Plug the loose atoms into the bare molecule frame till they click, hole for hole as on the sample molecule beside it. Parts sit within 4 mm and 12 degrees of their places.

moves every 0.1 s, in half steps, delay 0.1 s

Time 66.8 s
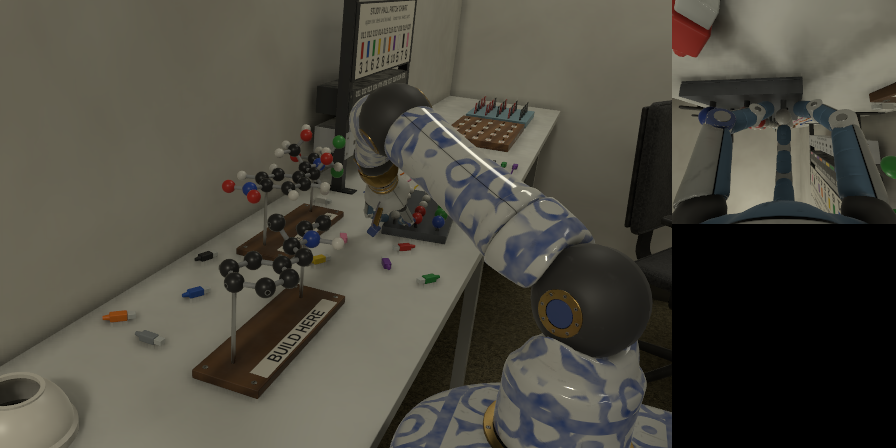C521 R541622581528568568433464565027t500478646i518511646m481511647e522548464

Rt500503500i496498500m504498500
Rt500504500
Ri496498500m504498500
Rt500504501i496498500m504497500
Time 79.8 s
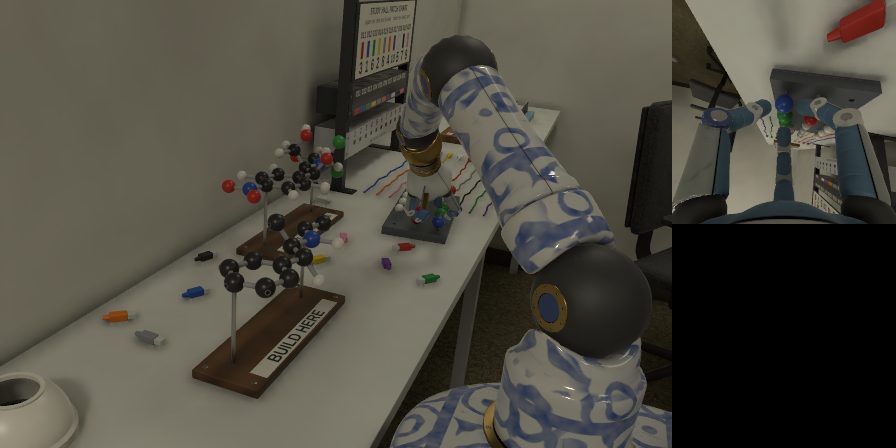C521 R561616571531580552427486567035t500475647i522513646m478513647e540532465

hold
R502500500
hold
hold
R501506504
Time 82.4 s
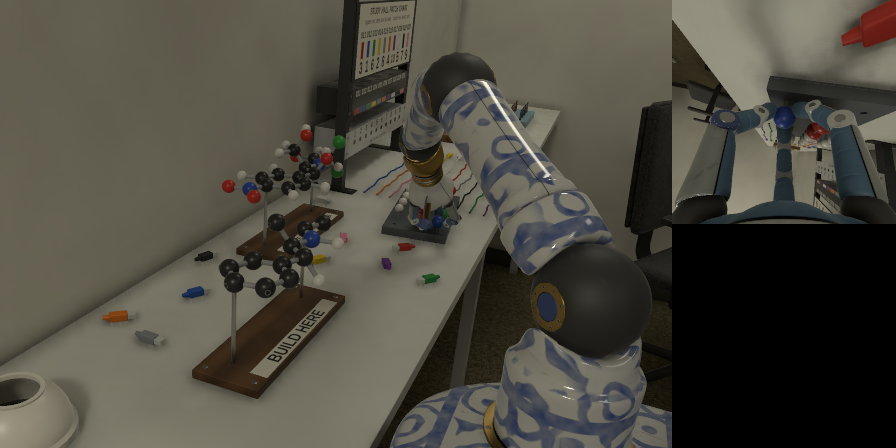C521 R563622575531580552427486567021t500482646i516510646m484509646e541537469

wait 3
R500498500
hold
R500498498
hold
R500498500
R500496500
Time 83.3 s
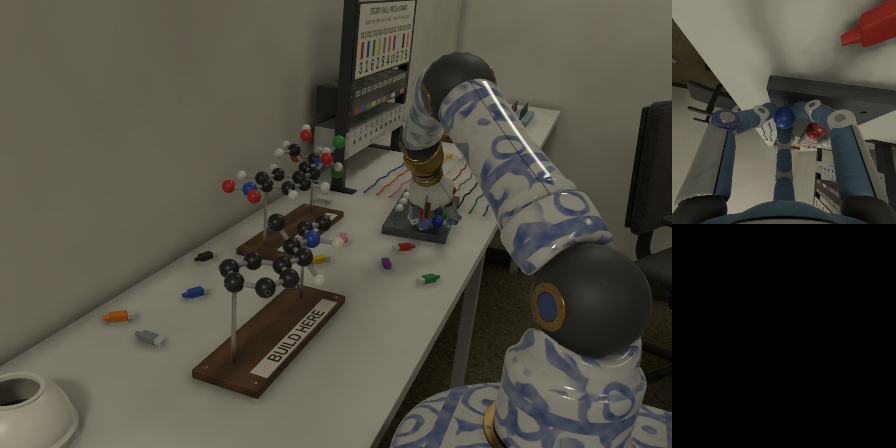C521 R563622575531580552427486567021t500482646i517509646m485509646e541537469

R500488500
R500478500
R498468499499496496500
R494458493496490493500
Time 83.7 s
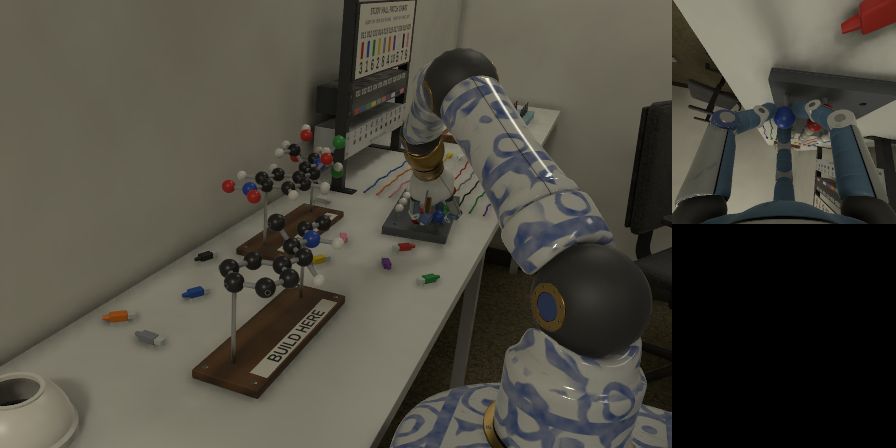C521 R563619575531580552426486566021t500482646i517509646m485509646e542536468

R485446481493484487500
R473438465491476480500
R455436449490470474500t500509496i488494494m512492494
R442438438487468472500t500510495i486494493m513491493
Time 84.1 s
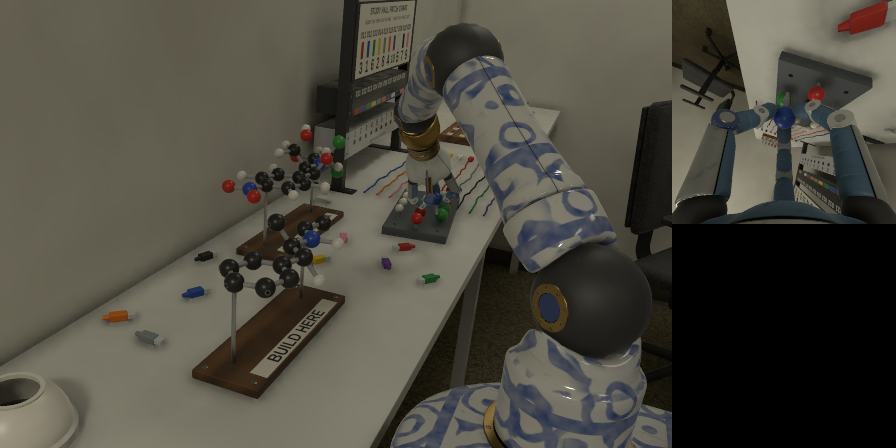C521 R558607569533579552416499555021t500482646i517509646m485509646e541528463

R436442431487468470500t500511494i485493492m515490492
R433446426487468470500t500512494i484492491
R426450421487468470500m516490492
R423454420485468471500i485492492
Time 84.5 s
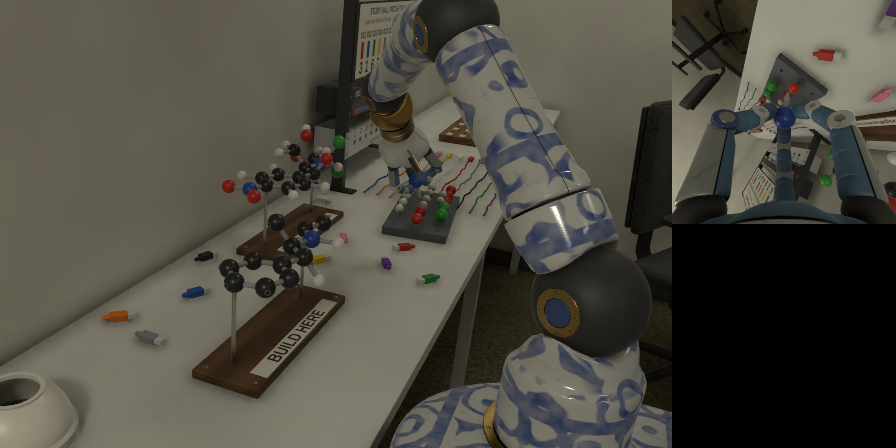C521 R544594553536576554407522531020t500483646i516510646m484509646e534516448

R421458418485468471500
R420462416485468471500
R418464415485468471500
R418466415485468471500
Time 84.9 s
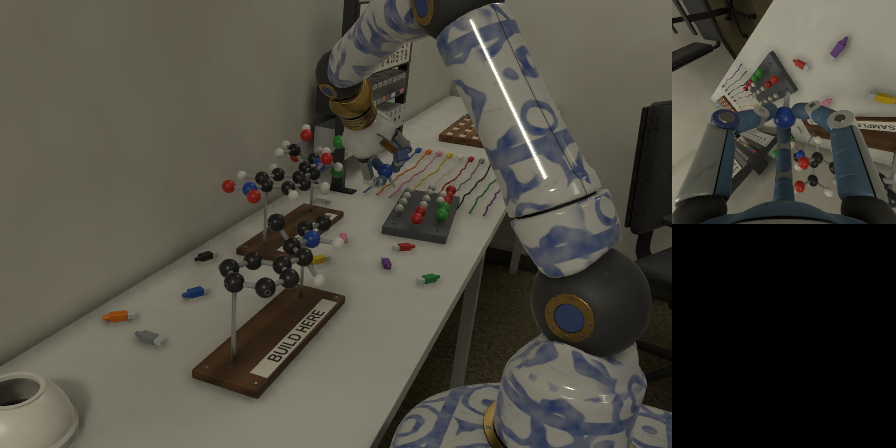C521 R526585535539574555410544504020t500483646i516510646m484509647e531507434

R417470413485468471500
R417472411484468469500
R417476413484468469500
R419480412485470471500
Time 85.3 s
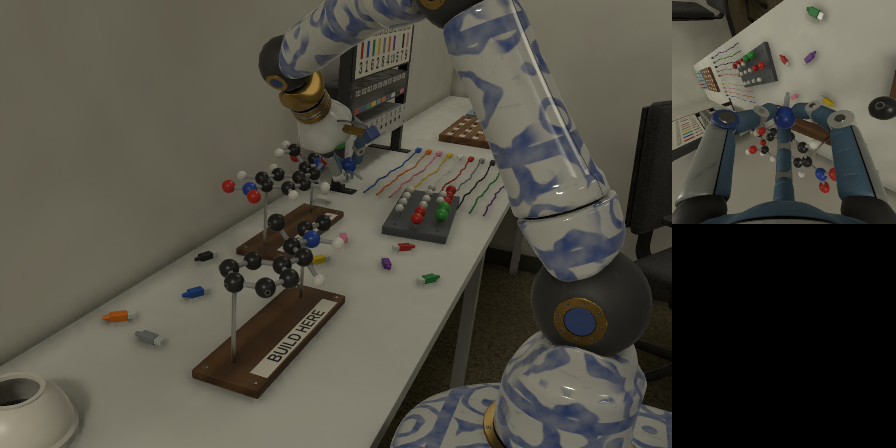C521 R508578516541571557425562477020t500483646i516510646m484509647e530503423

R421482412485470471500
R423486410485468471500
R423490410485468471500
R425492411484470469500
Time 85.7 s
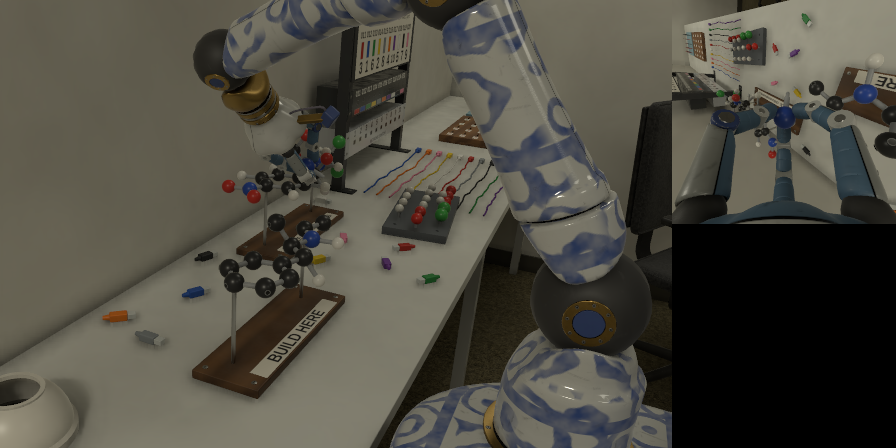C521 R491574497542568560449572453020t500483646i516510646m484509647e527503415

R431498412484470469500
R434504413485470471500
R438506412485470471500t500509496i488492494m514492492
R442512411484470469500t500511495i486491492m516491491
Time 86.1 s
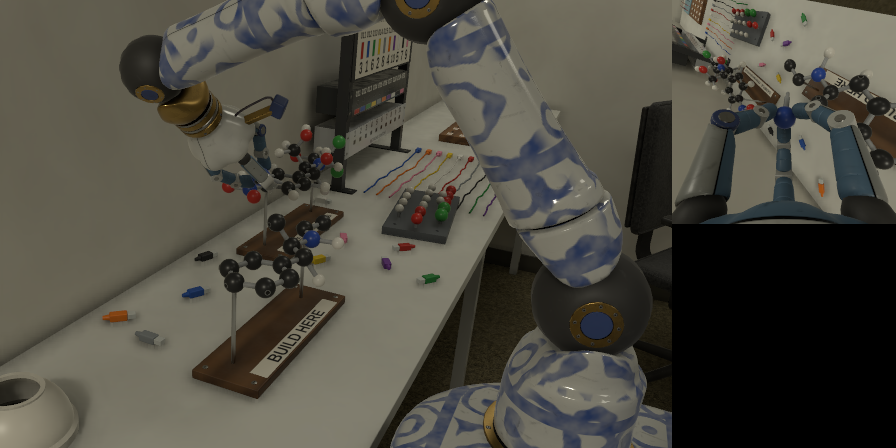C521 R476574477543565562479574436020t500483646i516510646m484509647e520506410

R448520412484470469500i485491492m517491491
R452526413484470469500
R459532413484470469500t500510496i486493493m514491492
R467540415484470469500t500509496i488494494m513492493
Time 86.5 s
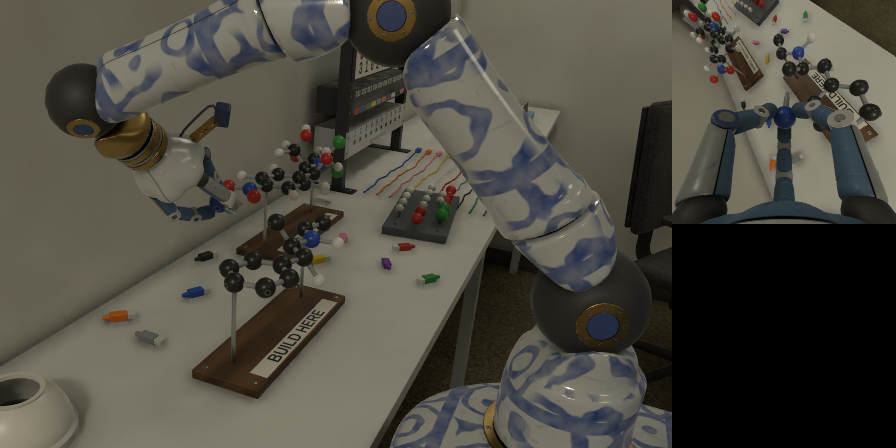C521 R465579458544562565513567427020t500483646i516509646m485509646e513511405

R478548419487472470500t500508497i489495495m511493494
R490554424487474472500
R501556436488478474500
R509552451489482480500
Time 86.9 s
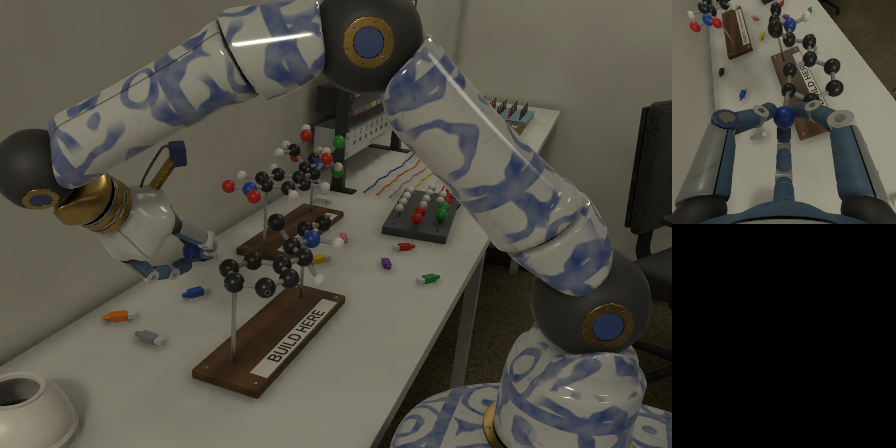C521 R460589441543559568542553427021t500482646i516510646m484509646e506516399

R513542468492486485500
R514530482495490489500
R508516492
R503504497
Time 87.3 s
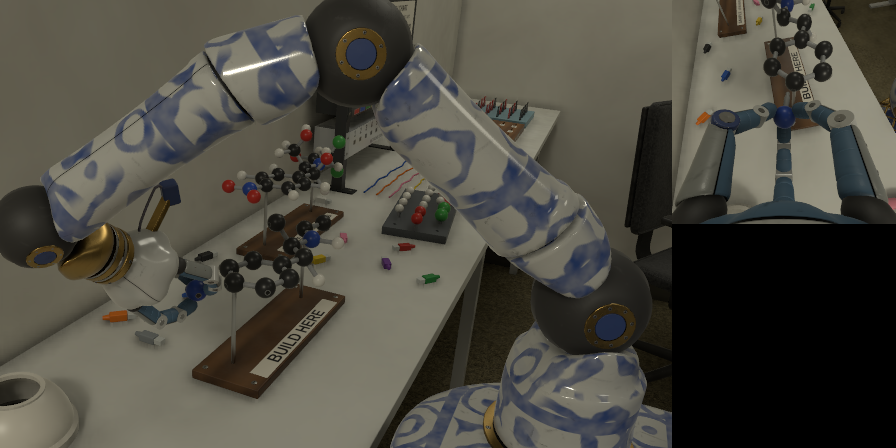C521 R463598434543558569555544429021t500482646i516510646m484509646e504519396

Ri490494495
R500500500
hold
hold
R504500501500506500500
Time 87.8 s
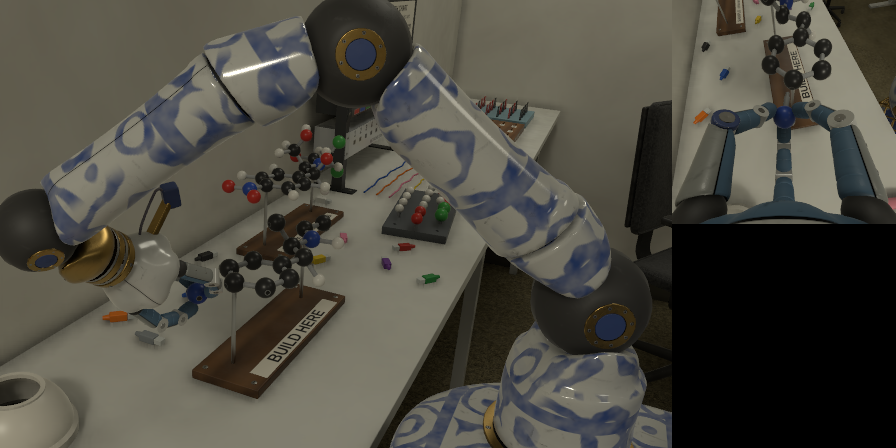C521 R463598434543558569555544429021t500482646i516509646m484509646e504519396

R509502502502510500500
R507504504
R505502505
R505500505
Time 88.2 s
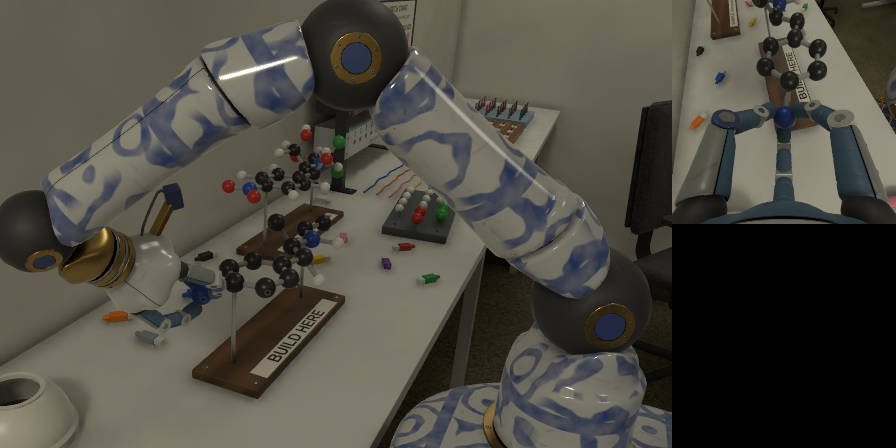C521 R464598435546557568552545427021t500482646i516509646m484509646e503519397

R505498505
R505498505
R505500505
R503500503
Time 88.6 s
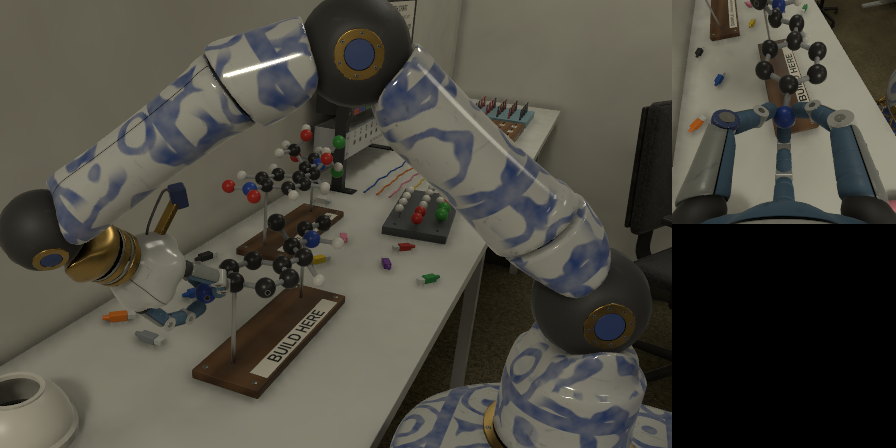C521 R466598436546557568552545427021t500482646i516509646m484509646e504519397

hold
hold
R506500507t500516492i481490489m520489488
R512500514t500525485i470484479m530483478
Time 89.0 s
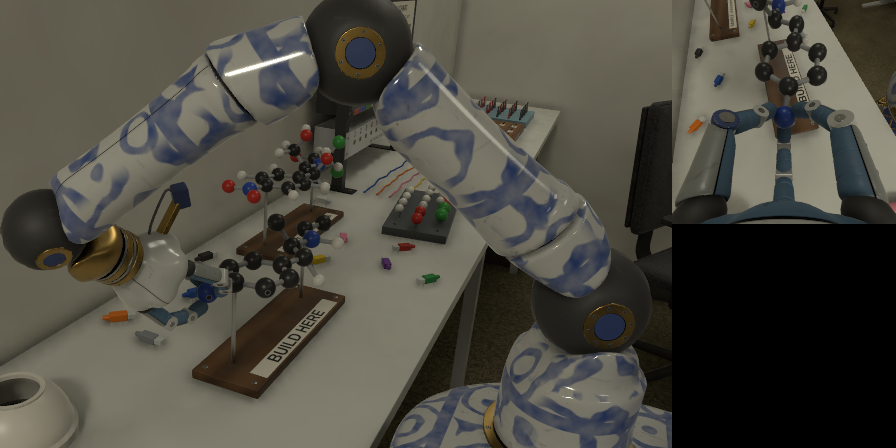C521 R466599436546557568552545427020t500482646i516509646m485509646e504518397

R514498517t500529481i466481472m535479470
R516498517t500531479i464478468m539477465
R516500517t500533476i462476464m542476459
Rt500534474i462475461m544476456
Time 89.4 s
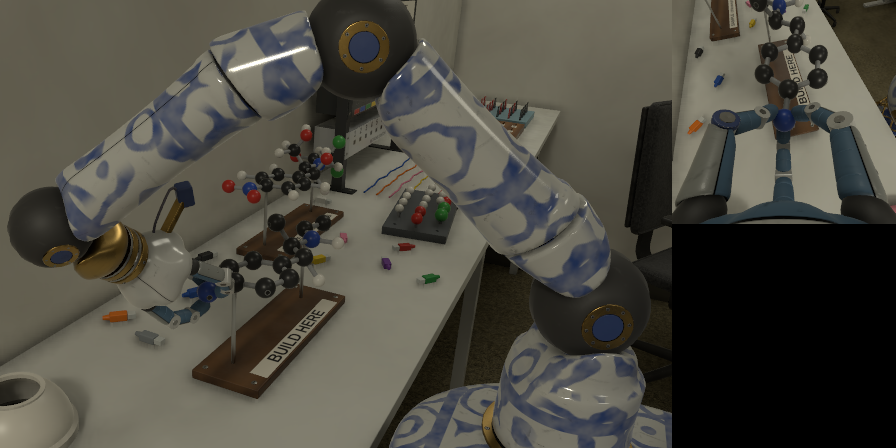C521 R467598437545558568552545427018t500484645i513510644m484508646e505517398

hold
Rt500534475
R513500513501502498500
R516500517493502489500
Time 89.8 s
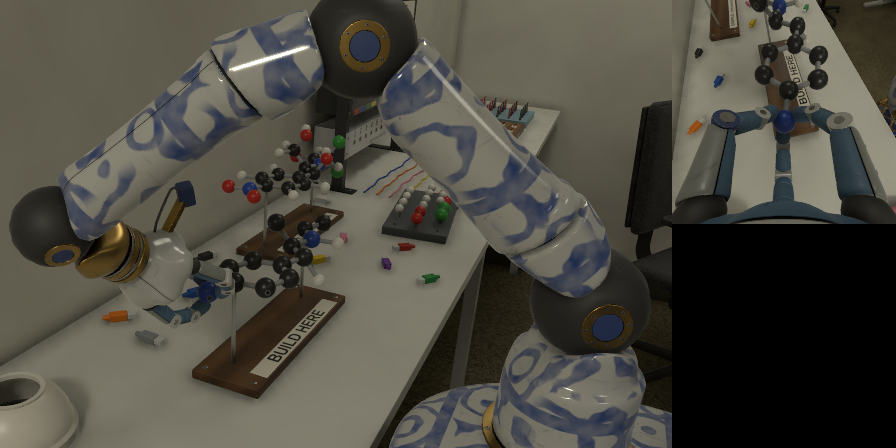C521 R467598437545558568552544427017t500485644i512511643m483508646e506517398

R517500521486502483500
R512500516489502488500t500524482i473480471m534483465
Ri475481473
hold
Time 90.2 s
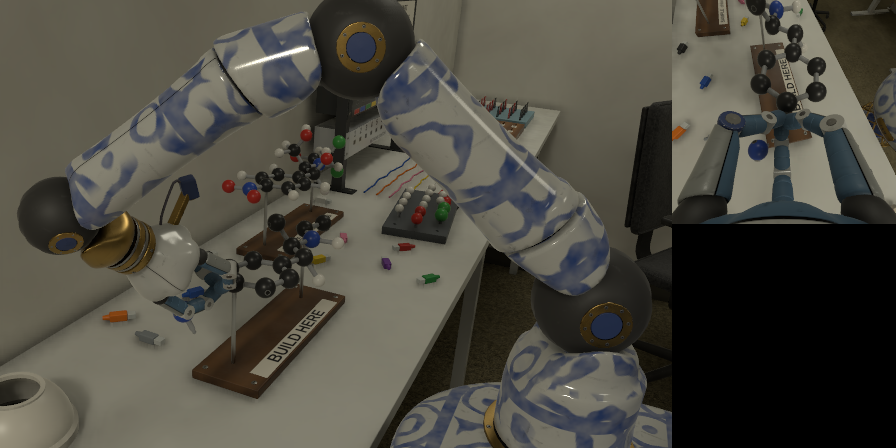C521 R470598440551558563554535424000t500494640i501505638m493500641e505518401

Rt500490507i511503509m496506506
Rt500494506i509501508m498505505
Rt500497505i508501507m500504504
Rt500502502i502499503m503501502
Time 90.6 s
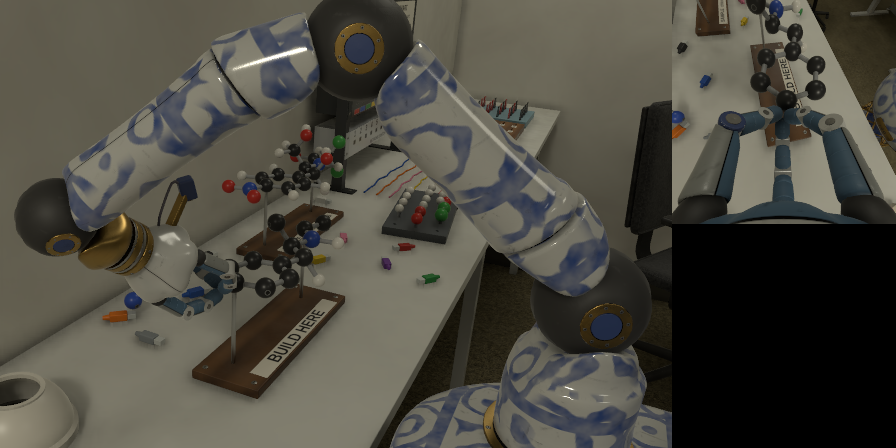C521 R469598440551558563555535424004t500488646i506505644m491504646e505518401

Rt500505500i500499502m504499500
Rt500505500i500498502m505498500
Rt500505500i499498502
Rt500504498i498497499m506497497
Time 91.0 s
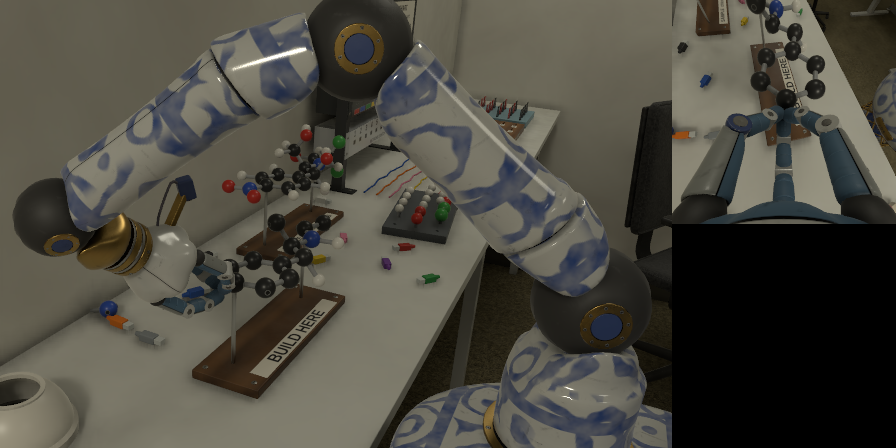C521 R469598439551558563555535424000t500492647i505504646m492504648e505518401

Rt500506497i497497498m508496496
R494496501499500502500t500503497i499498498m506497496
R480488494496498507500t500495499i506502500m497502498
R458484498491498514500t500485500i514507501m488507499
R438486509489496521500t500483500i516508501m486509500
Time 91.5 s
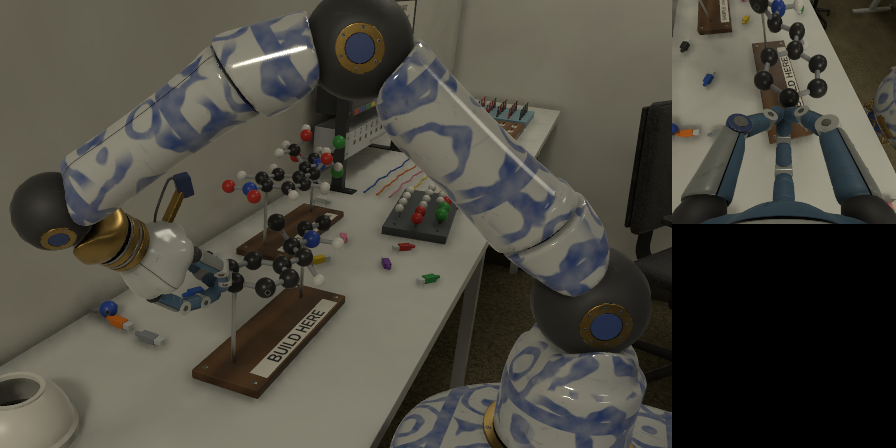C521 R467597439550560563554535424001t500491647i506504646m492504647e505518401

R424494526486496526500
R420504542483496531500
R422516554481494533500
R428526560482494535500i501501500
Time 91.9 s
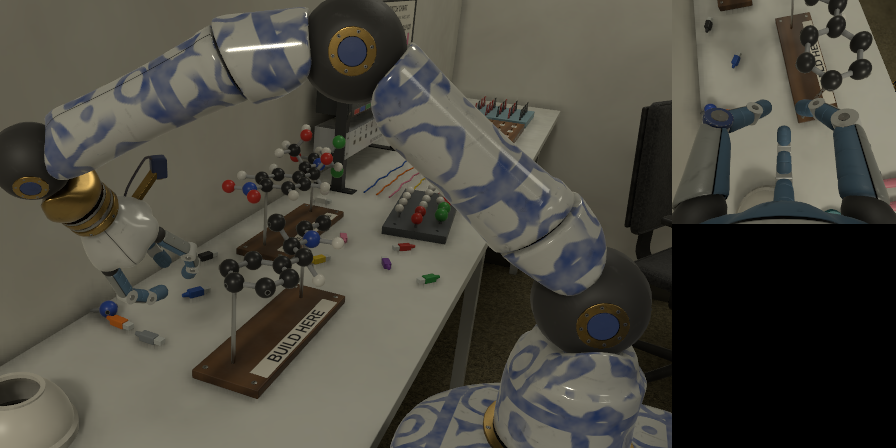C521 R451596444536575556549536421033t500475647i521512647m479512647e504520405

R434532567484494535500
R439540570484494535500
R445546569482496535500
R452552567482496535500
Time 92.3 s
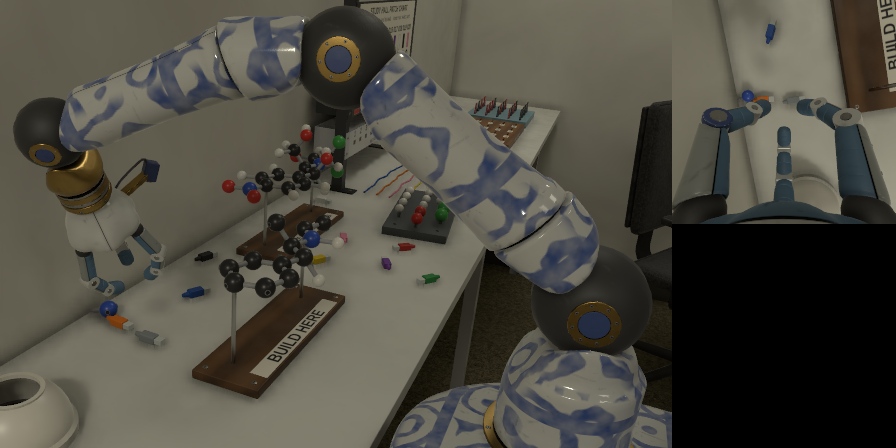C521 R435604457513588546543537418035t500474647i522513647m478513647e503523415

R461554561485494530500
R469554551488494526500
R478546538491496521500
R488540526493498514500
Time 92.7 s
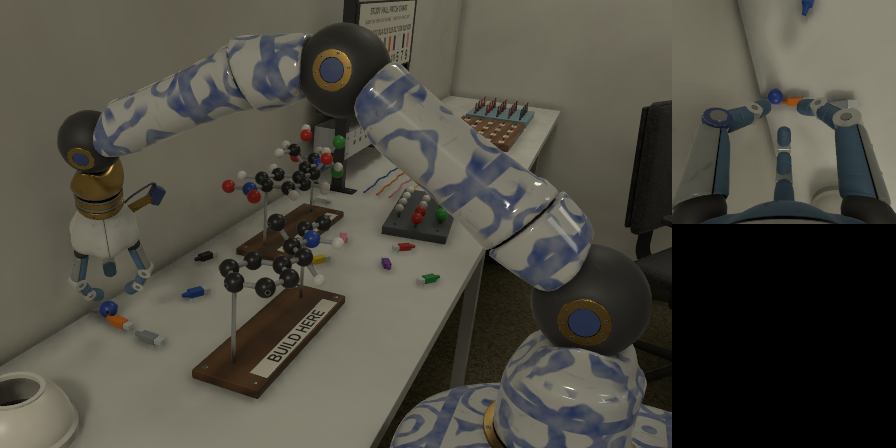C521 R426615470492593536538536415035t500474647i522513647m478513647e503528427

R493528514496498509500
hold
hold
hold
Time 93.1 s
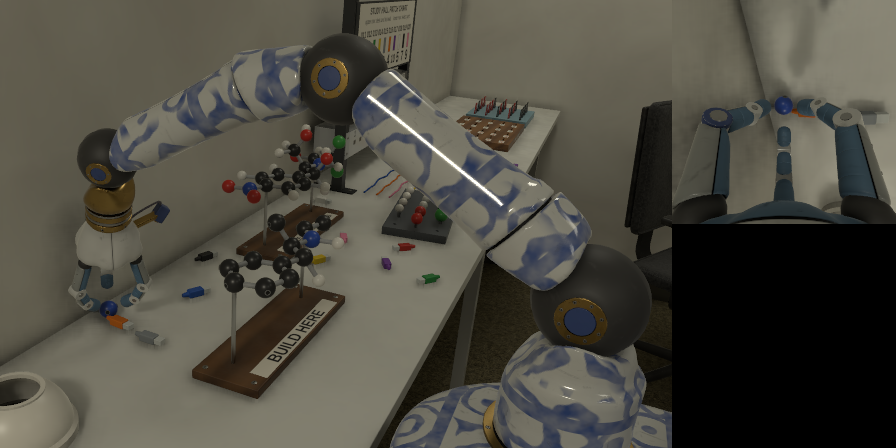C521 R424621474485594532536535414035t500474647i522513647m478513647e503530431

hold
hold
R500500502
hold
R500500502
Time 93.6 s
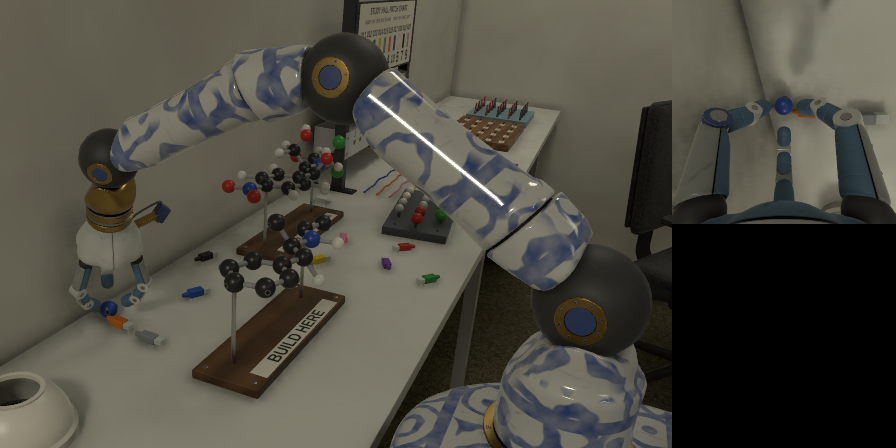C521 R424621474485593532536536414035t500474647i522513647m478513647e503530431

hold
hold
R499508502
R497516505
R496522507
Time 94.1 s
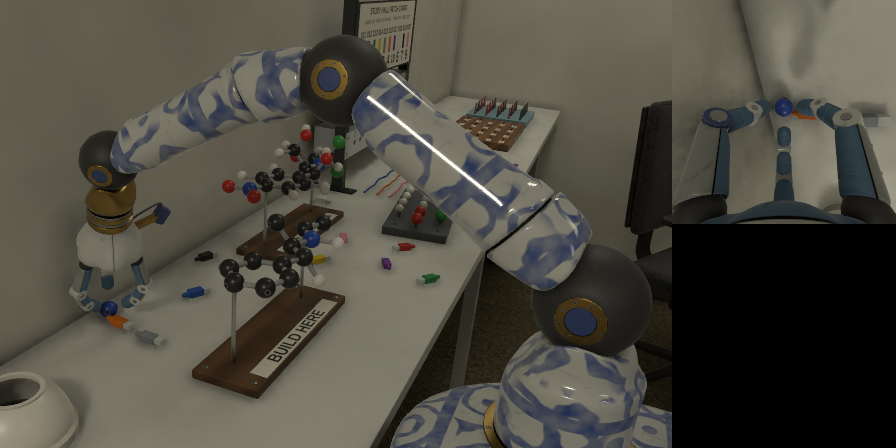C521 R423623474485593532536536414035t500474647i522513647m478513647e503531431

R496524507
R496520507
R497514505
R499510504
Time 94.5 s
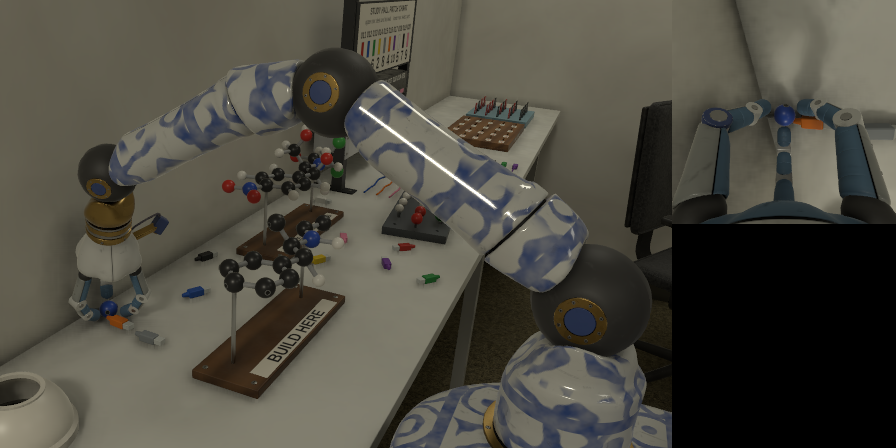C521 R422627476485593532536535414035t500474647i522513647m478513647e501535432

hold
Rm499500500
R500504500t500503500i498499500m503498500
Rt500505500i496498500m505497500
Rt500505500
Rt500505500i496498501m505498500
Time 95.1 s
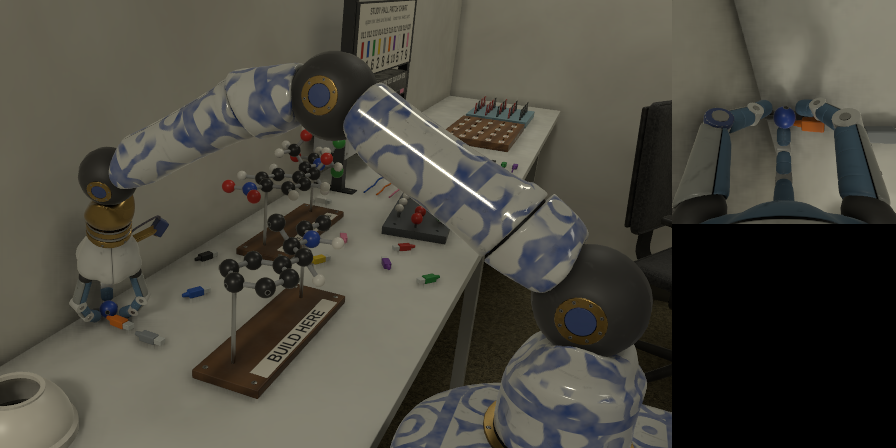C521 R422628476485593532536536414030t500477647i520511646m481511647e501535432

Rt500505500i496498501m505498500
Rt500501500i499500500m502500500
Rt500505497i494497497m508496496
Rt500510495i488494493m513493492
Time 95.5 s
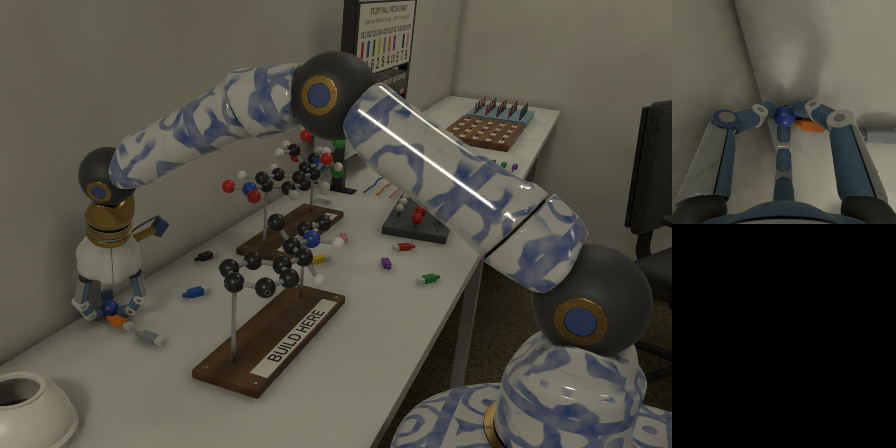C521 R422628476485593532536536414024t500480647i518510647m483509647e501535432

Rt500513493i484492491m517491490
Rm516491491
hold
Rt500512495m515491492
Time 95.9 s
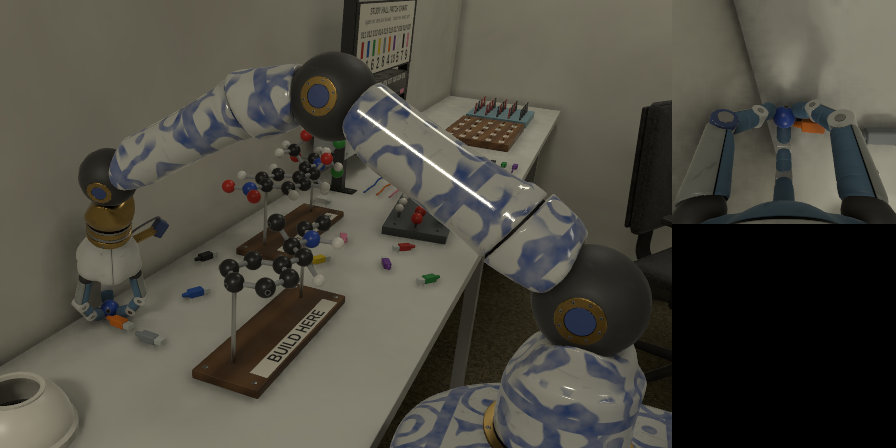C521 R422628476485593532536536414021t500481646i516509645m485508646e501536432

hold
R500498500
R501490498
R502480493
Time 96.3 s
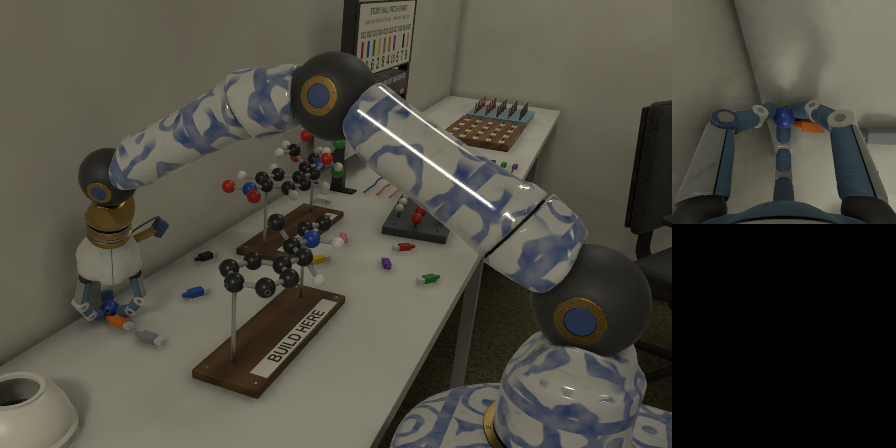C521 R422628476485593532536536414021t500481646i516509645m485508646e501535432

R506472490500502500500
R505470488500506500500
R506462480500516500500
R509458469501528498500
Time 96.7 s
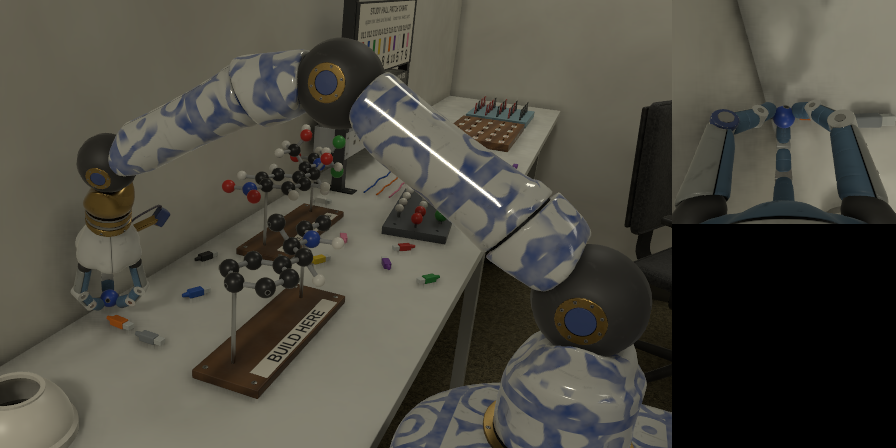C521 R423622474486593533533536413021t500481646i516509645m484508646e502532431

R512456458503538497500
R515458451503544497500i487492493
R518462448504548499500
R520468448504548499500
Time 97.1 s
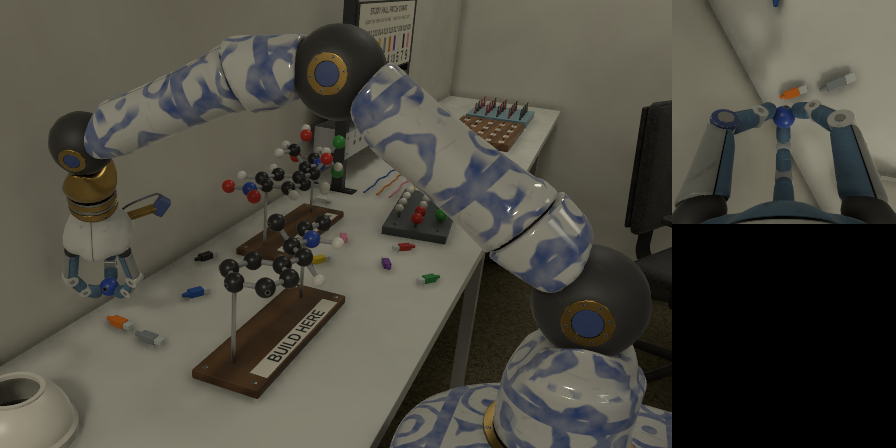C521 R427613464498593537506537407021t500481646i516509645m484508646e502527422

R521472450506548499500
R522474454506550501500
R522478454506550501500
R524480455506548501500
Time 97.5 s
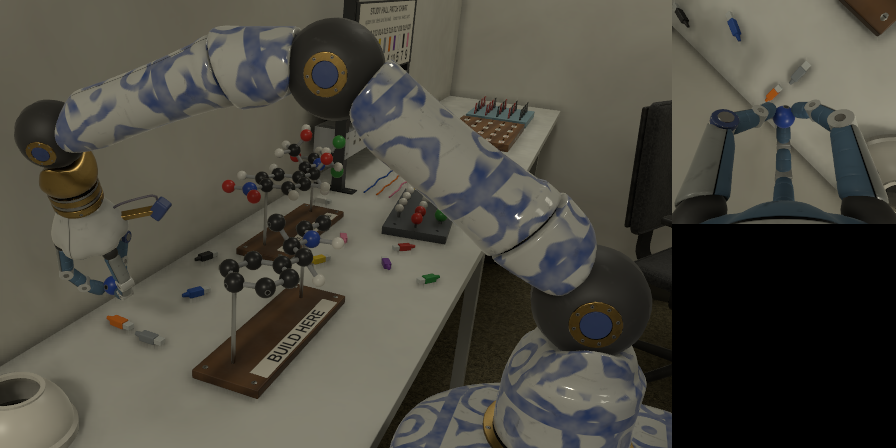C521 R432607454511591540472541413021t500481646i516509645m485508646e500525414

R525482457506548501500
R527484459506548501500
R530486462506548501500
R530486464508548500500
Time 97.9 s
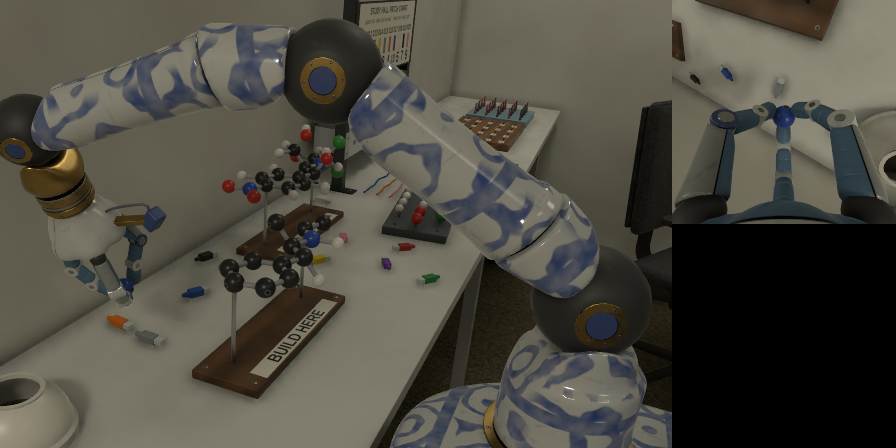C521 R438603444525589538443545431021t500481646i516509645m485508646e499525408

R533488467508548500500
R536490469508548500500
R539490472508548498500
R539492474508548498500
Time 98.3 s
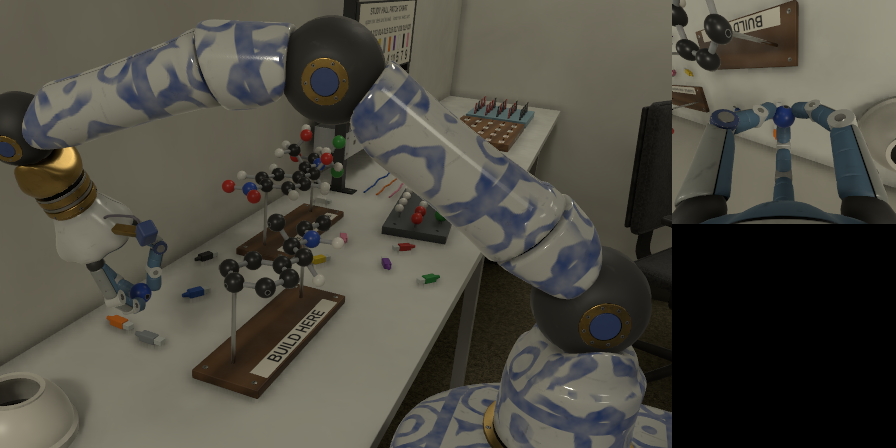C521 R446600437537587532422548460021t500481646i516509645m485508646e500524404

R540492480509548496500
R544492485509548496500
R546496493507544496500
R543496500507538494500
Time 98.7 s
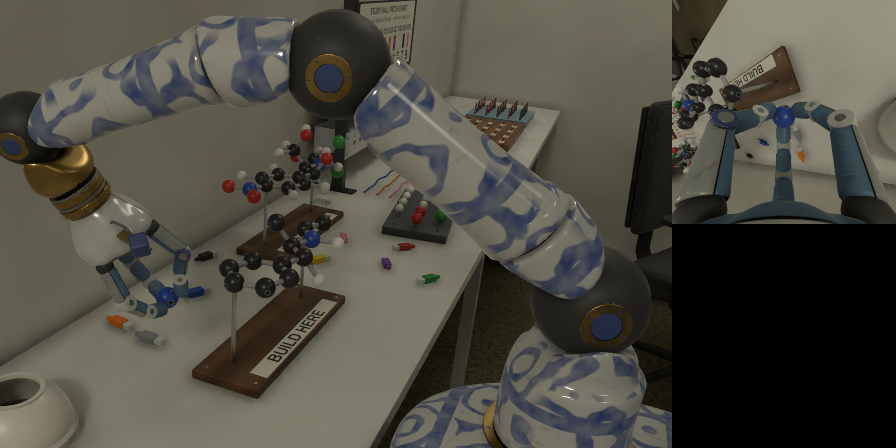C521 R456598432549584522414551494021t500481646i516509645m485508646e501523402

R535498508505530495500
R526498512503522497500
R517498510
hold
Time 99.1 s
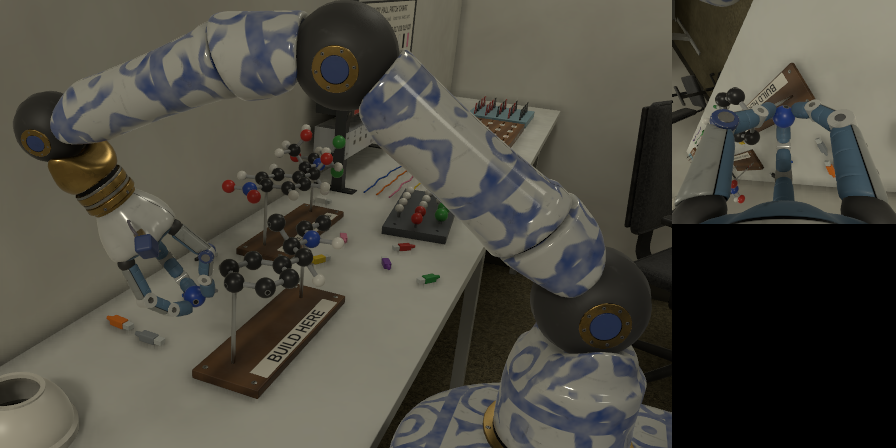C521 R463598434555582515416553513021t500481646i516509645m485508646e502521404

R500500500
hold
R500500500501500498500
R501502504499498486500
R503502505497496478500
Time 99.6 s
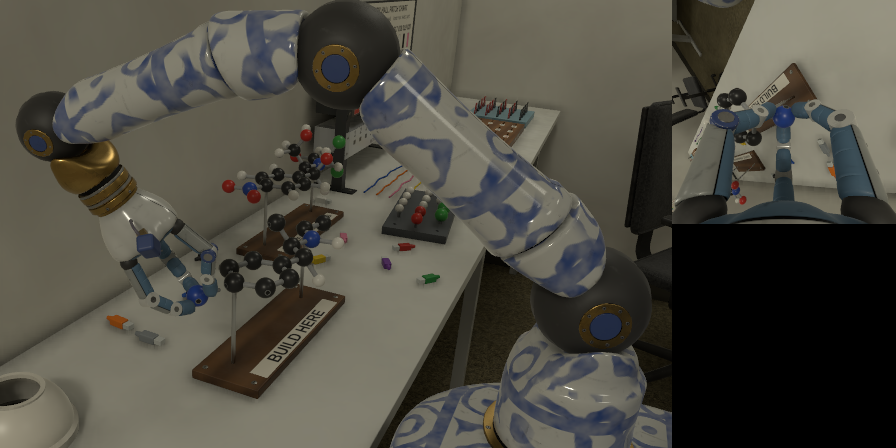C521 R463598434556582515417554513021t500481646i516509645m485508646e502521404

R504502507498498484500
R505500505
R505500505
R503500505500498500500
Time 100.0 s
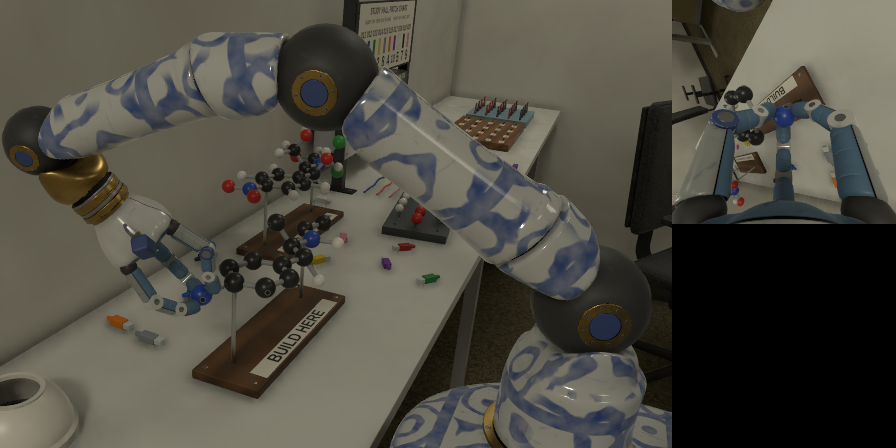C521 R464598435564575515423563511021t500481646i516509645m485508646e498526405

R503498505
R505498505
R505500505
R505500505
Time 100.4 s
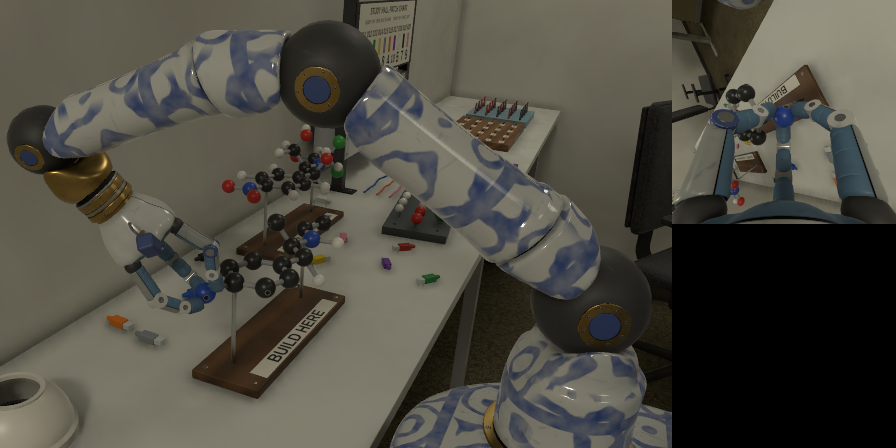C521 R465598436564575515423563511021t500481646i516509645m485508646e499526405

hold
hold
hold
R508500508t500522487i476486484m526485481
R514500515t500533477i463479468m538478464
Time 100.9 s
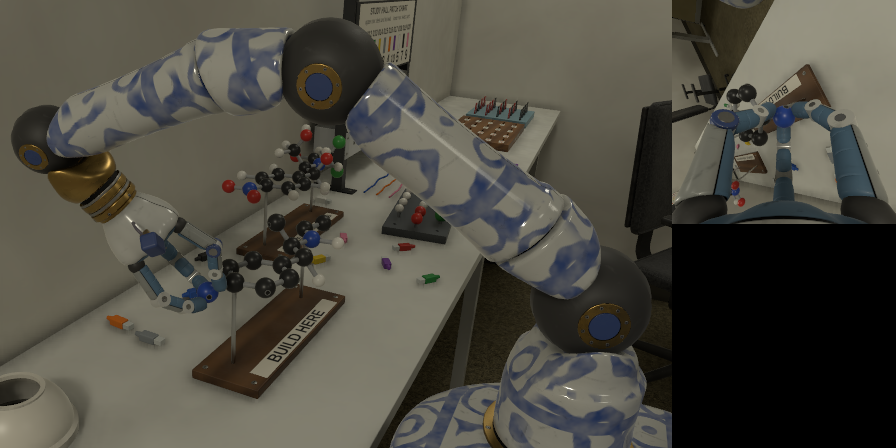C521 R466598437564576515423563511021t500481646i516509645m485508646e499525406

R517500519t500536473i459476461m541475458
R517500521i458476460
Rt500533475i457476459m539475459
R513498513t500532477m536475462
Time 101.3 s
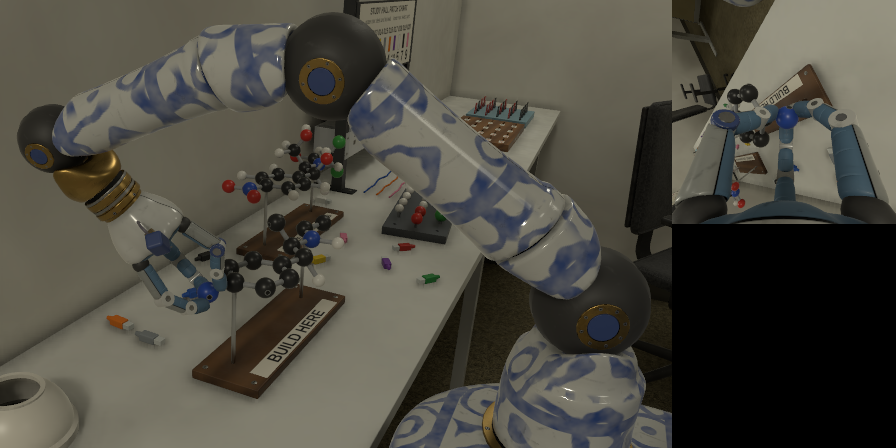C521 R467598438563576515423563510018t500486643i520510646m490510643e500524406

Ri453476458
R511498512
hold
R513498513
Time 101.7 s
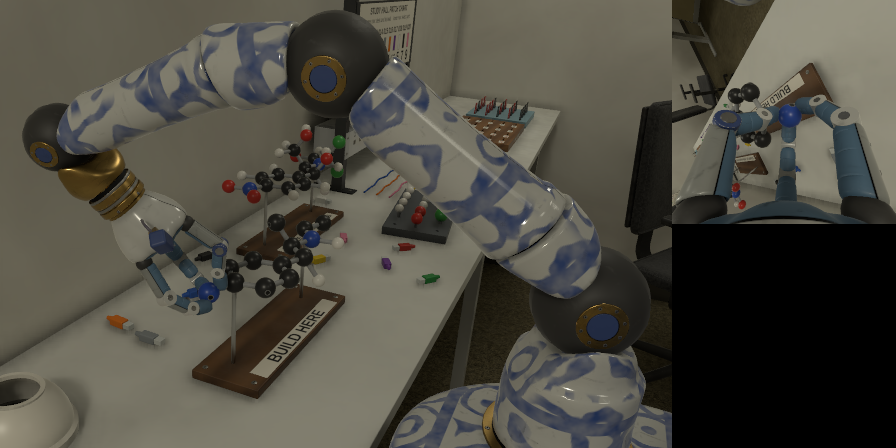C521 R467598439563576515422562510018t500488643i523509646m493511642e501523406

R516498517
hold
hold
Rt500527479i449477456m530473465
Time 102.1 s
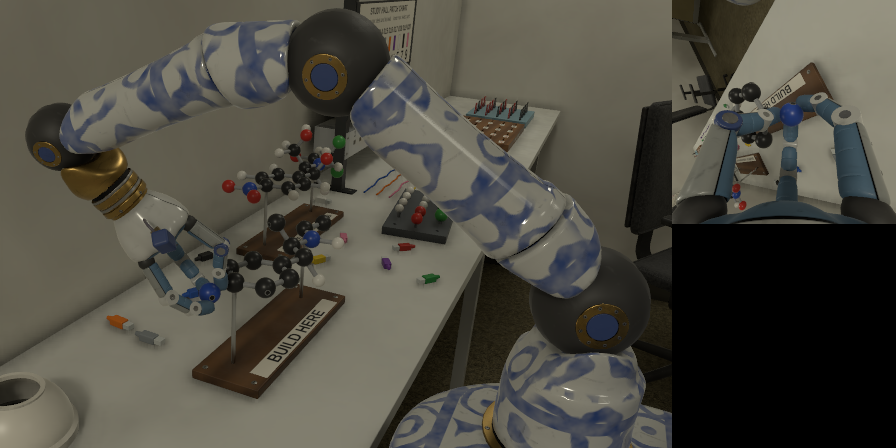C521 R468598439563576514422562510018t500490642i526509647m496512641e501523407

hold
R511498512
R499502502t500519487i465487469m526475468
R492502492t500504501i479504492m510480487
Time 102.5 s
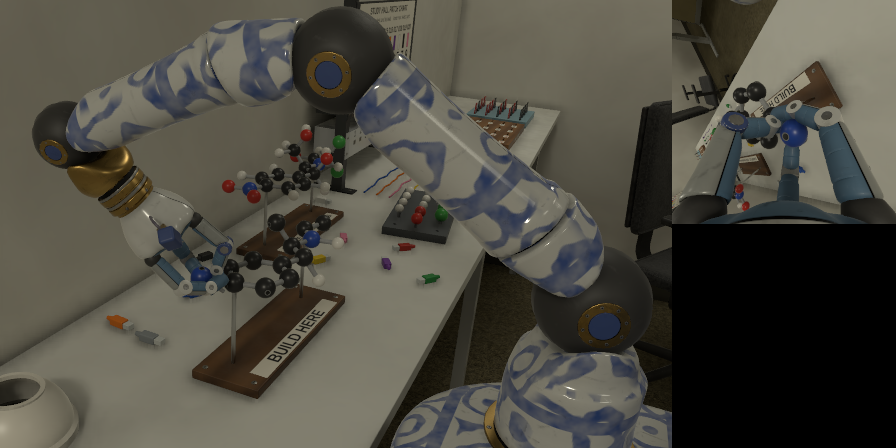C521 R470598441564576515423563511008t500507630i502485630m512508632e501523407

R491500490t500498507i485507498m501484496
R492498492t500499505i480505492m504482493
R494500493t500505501i472501482m504480495
Rt500507500i469499479m506479493
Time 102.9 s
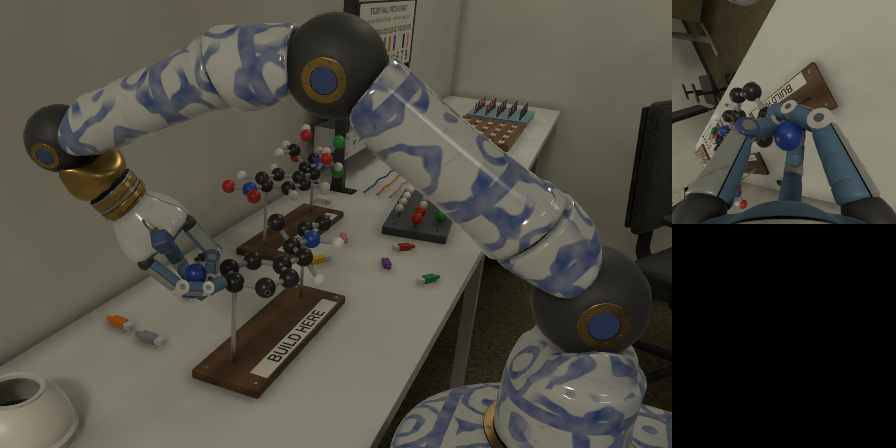C521 R468598439564575515423563511015t500511632i505486638m519507630e500524406

Rt500508498i468499478m507479492
Rt500510494i469500479m508479488
R500498500t500511492i469500479m509479485
Rm510478483
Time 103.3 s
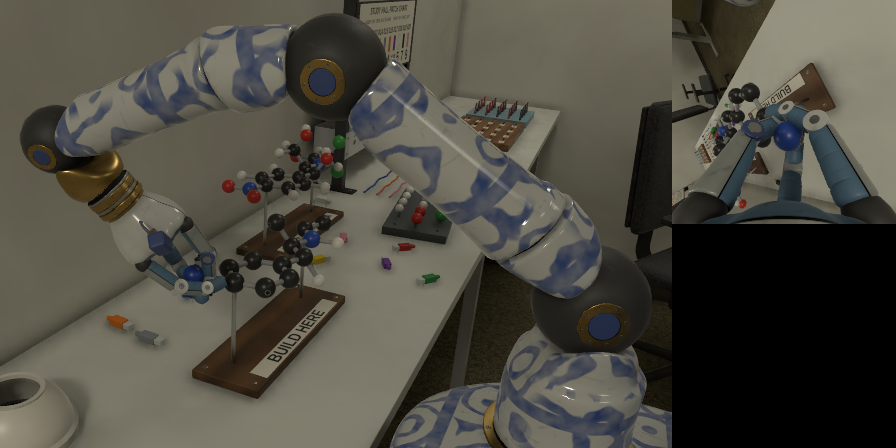C521 R467598438564575515423563511016t500511637i503484638m520505634e500524406

hold
R498500499
hold
hold
